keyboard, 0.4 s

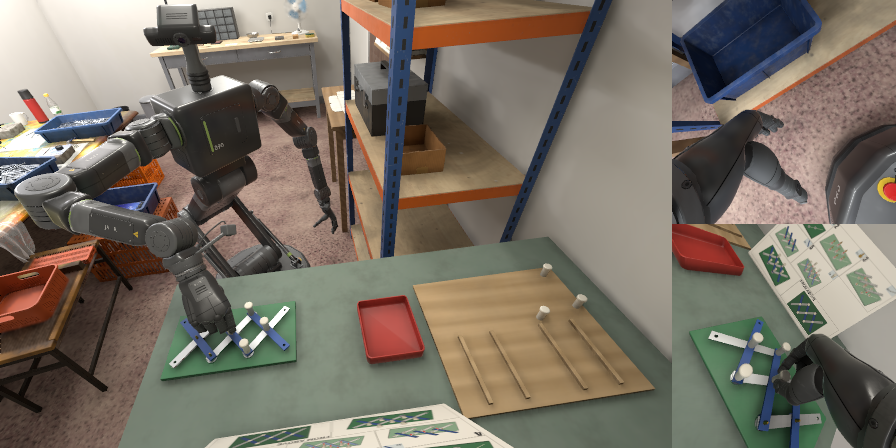R -269 575 358, 2 100 -3, 59 -3 -81, 1, tips 15 35 124, 17 58 125, 7 45 63, -11 43 56, -22 42 51. L -138 1125 1295, -51 84 -20, -84 -54 -12, 96, tips 15 12 123, 21 -106 124, 4 -106 125, -13 -107 122, -28 -104 102. Base. Camera 1472, -4 65 76, 100 6 0

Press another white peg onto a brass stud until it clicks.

R> f3 x1 thumb 0 4 -2 index 0 -3 -2 middle 0 0 -1 ring 0 0 -1 little -1 0 -1
